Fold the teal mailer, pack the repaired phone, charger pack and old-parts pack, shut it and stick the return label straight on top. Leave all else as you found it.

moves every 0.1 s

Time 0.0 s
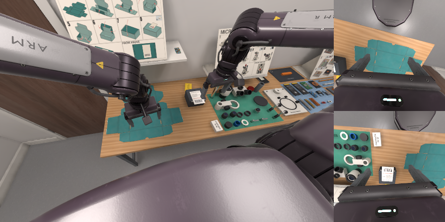C557 R556608345500600500405500468110e606518294 L475613311500600500405500468110e430495268 E481557

R499499498 L499499499
R499497498 L499497499
R500491499e498491502 L500491498e501493502
R500483499e498482502 L500484498e501485502
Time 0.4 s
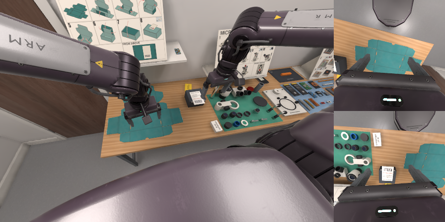C557 R556607345500600500405500468110e606519293 L475613311500600500405500468110e430496268 E481557

R499477498e498478501 L499478498e501480501
R499474498e499478501 L499475498e500479499
R499475498e498478501 L500475499e500479500
R500478498e498479502 L500478499e501480501
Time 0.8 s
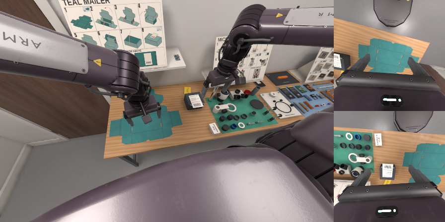C557 R556606345500600500405500468110e606519293 L475611311500600500405500468110e430496267 E481557

R500480499e498480502 L499481499e501481502
R500481499e498480502 L499481499e501482502
R499480498e498480502 L499481498e501482502
R499479498e498479502 L499480498e501481502
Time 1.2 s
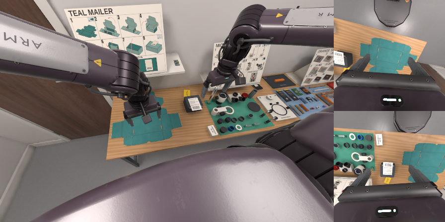C557 R556606345500600500405500468110e606519293 L475612311500600500405500468110e430496267 E481557

R499483498e498480503 L499483498e502482504
R500490498e498486504 L500490498e502489505
R500497499
hold
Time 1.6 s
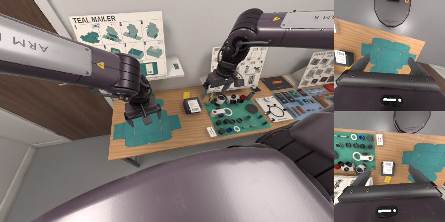C557 R556608345500600500405500468110e606518294 L475614311500600500405500468110e430496269 E481557

hold
hold
L499499498
hold
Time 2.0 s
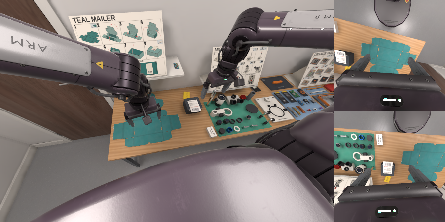C557 R556608345500600500405500468110e606518293 L475613311500600500405500468110e430495268 E481557

L499500499500499500500
L500500499500497499500
L501500498500496499500
L501501498501494499500
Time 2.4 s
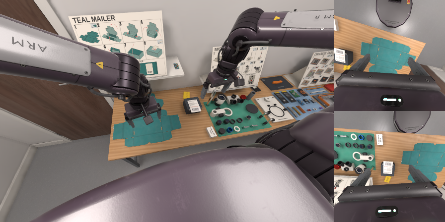C557 R556608345500600500405500468110e606518293 L476614311501600500407501464110e430496268 E481557

L501502498501492499500
L501502497500490498500
L502502498500488498500
L502503498500486498500
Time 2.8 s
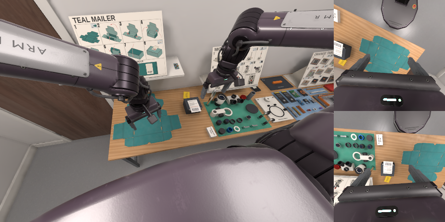C557 R556608345500600500405500468110e606518294 L477615310503600500413503451110e427498270 E481557

L503504498500484498500
L503504497500483497500
L503503498500481497500
L503504498499479497500
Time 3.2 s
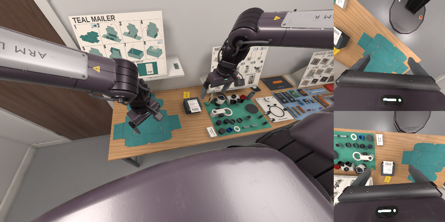C557 R556608345500600500405500468110e606518293 L478617310507600501429506430110e424501272 E481557

L503505498499478496500
L503505497499476496500
L503505498499474496500
L503505498498473496500
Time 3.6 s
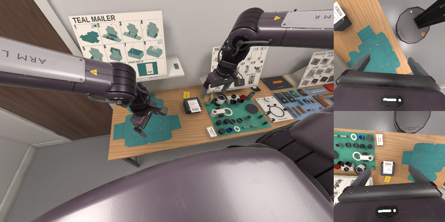C557 R556608345500600500405500468110e606518293 L480619310512599503460507408110e419506274 E481557

L502506497498472495500
L502506498497470495500
L501506498496468495500
L501506498496467495500
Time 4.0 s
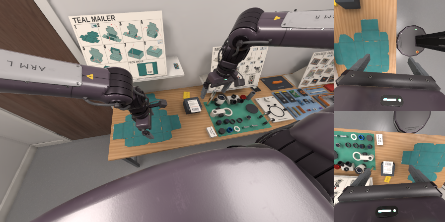C557 R556608345500600500405500468110e606518293 L481623309518598505513503401110e413512276 E481557

L501506498496466495500
L500506498495465495500e485521504
L499506498495464495500e484523503
L497507498494463495500
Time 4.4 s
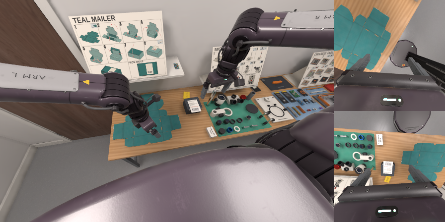C557 R556608345500600500405500468110e606518293 L481625309521597508557494418110e406521277 E481557

L497508498494463494500
L496508498494462494500
L495508498493461494500
L494508498492460494500e486524498
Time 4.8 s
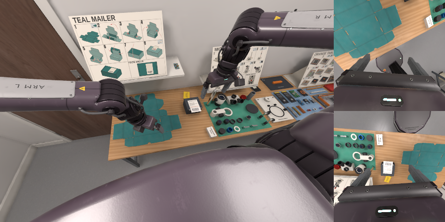C557 R556608345500600500405500468110e606518293 L480629309525596512594479472110e400530277 E481557

L493508497492460494500e486527497
L492509497492460494500
L491509497492460494500
L490510496492460494500
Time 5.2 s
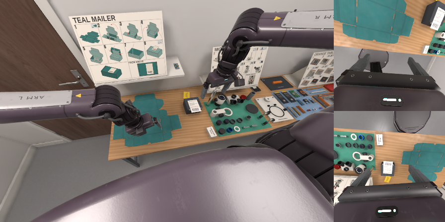C557 R556608345500600500405500468110e606518293 L476634308525596515589471534110e394540274 E481557

L489510496492459494500e488523492
L487510496492459494500e488525491
L486510495492460495500e490522491
L486511494492461495500e491519491
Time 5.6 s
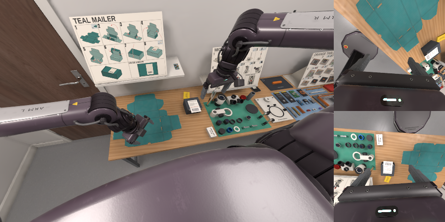C557 R556608345500600500405500468110e606518294 L471639307523596518549472583110e388550270 E481557

L486511494493461495500e491519490
L485510494493461495500e492518489
L484511493494462495500e491518487
L483511492494463495500e492517486
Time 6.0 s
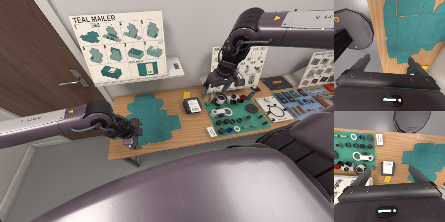C557 R556608345500600500405500468110e606518293 L464644304519596521491480598110e384558265 E481557

L483510491494464496500e493514488
L483510491495465496500e494514487
L484510491496466496500e494515486
L484510490496467497500
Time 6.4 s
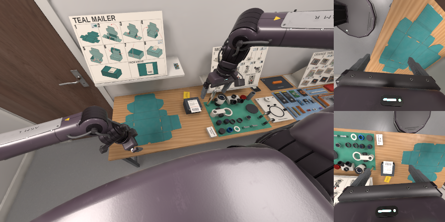C557 R556608345500600500405500468110e606518294 L457648301513597522441490580110e381565259 E481557

L484509490496468497500
L483509490497469497500
L484508490497471498500e495512487
L485508489498473498500
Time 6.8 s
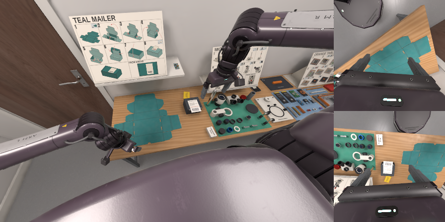C557 R556608346500600500405500468110e606518294 L450652298507597522413495550110e379569253 E481557

L485508489498474498500
L486506490498476499500
L486505491499478499500
L487506491500479499500e498507489
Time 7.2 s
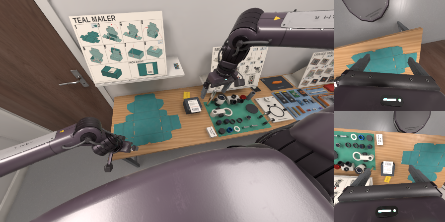C557 R556608346500600500405500468110e606518294 L444655294501598521401498515110e377571248 E481557

L489505491500481499500e499508490
L490504491500483499500
L490503491500485500500
L491503493500486500500
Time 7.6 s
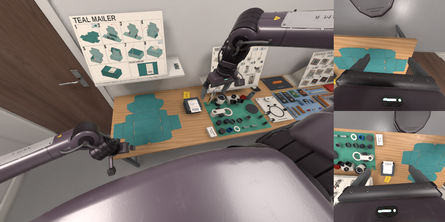C557 R556608346500600500405500468110e606518294 L439657290497598521401499487110e376574244 E481557

L493503494500488499500
L494502495500490500500
L495501496500493500500
L496501496500495500500
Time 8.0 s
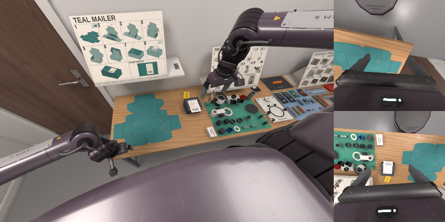C557 R556608346500600500405500468110e606518294 L437658289494598520404500472110e376574242 E481557

L497501497500496500500
L498500498
L499499498500499500500
hold
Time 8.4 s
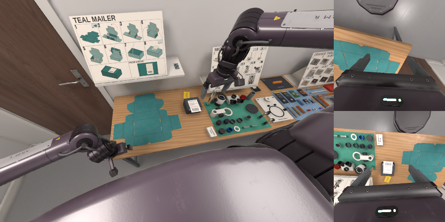C557 R556608346500600500405500468110e606518294 L436659288493598519405500468110e376574242 E481557

L500500499
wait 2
R501500498
R504501498501502500500
R508503498501504500500
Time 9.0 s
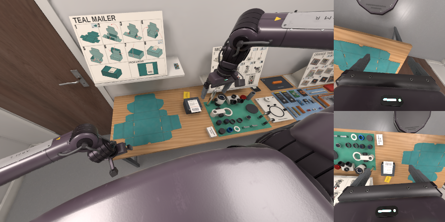C557 R557608345500600500405500468110e607519293 L436659288493598519405500468110e376574242 E481557

R512506498501506500500e505504496
R516509497501507500500e507505494
R517511496501508500500e509509492 Le501503498
R517514495502509500500e511513491
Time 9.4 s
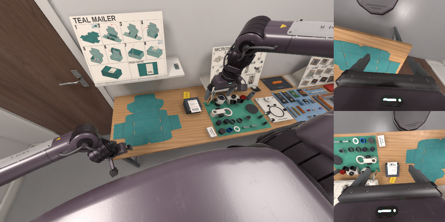C557 R564612345500600502402500479110e611523290 L436659288493598519405500468110e376575241 E481557

R517518492502510501500e512517490
R515521490501511501500
R512525488500510501500
R506528486499509502500
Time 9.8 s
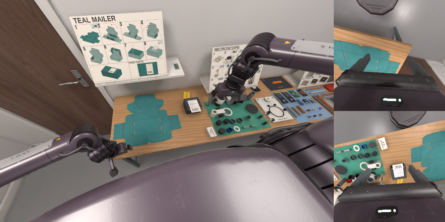C557 R570622341498600503400498495110e617533285 L436659288493598519405500468110e376575241 E481557

R499530484499509502500e509530495
R493532483499508502500e507535497
R485533482499506503500e505538499
R477533481499504503500
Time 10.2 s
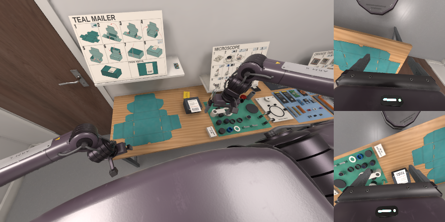C557 R567637335494600501400494507110e620546283 L436658288493598519405500468110e376575241 E481557

R470531481499501502500e497541509
R465529480499499502500e493540511
R459524483500498502500e489537515
R458522481500496501500e486533518
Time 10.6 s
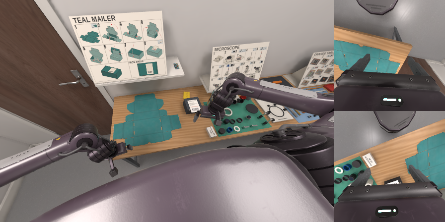C557 R552650327491600500401491507110e617563288 L436659288493598519405500468110e376575241 E481557

R457517483502494501500e482527521
R458514484503493500500e481524522
R461510485503492500500e478520523
R464507486504491499500e477516524
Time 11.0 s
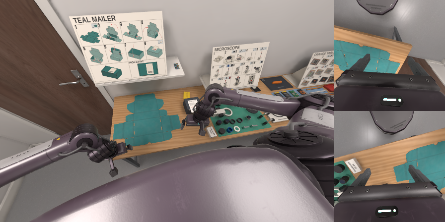C557 R533657321490600503401491496110e609573298 L436659288493598519405500468110e376575241 E481557

R468505487505491499500e476511523
R472503489506491499500e477507522
R477502491506491499500e477504520
R481501493506491498500e479502519
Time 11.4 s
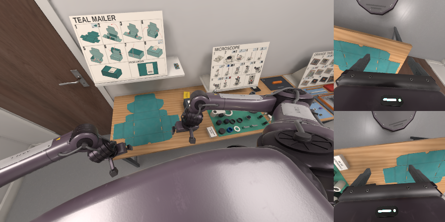C557 R522659316492599509402493483110e599577307 L436659288493598519405500468110e376575241 E481557

R485500494506492498500e481500516
R489499495505494498500e484499514
R492499497504495499500e486497511
R494499498504496499500e489498509
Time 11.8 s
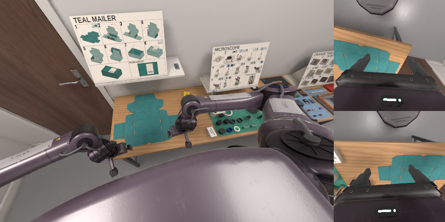C557 R515659315493598517404498471110e592576313 L436659288493598519405500468110e376575241 E481557

R496499498503497499500e492499506
Re496499503
R500499499501499500500
hold
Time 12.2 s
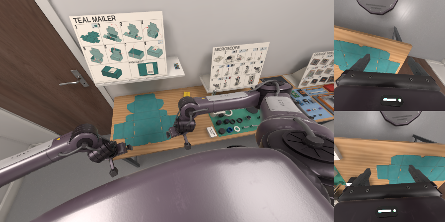C557 R514659314494598519405500468110e590576315 L436659288493598519405500468110e376575241 E481557

hold
hold
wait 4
B503503497
B513510487
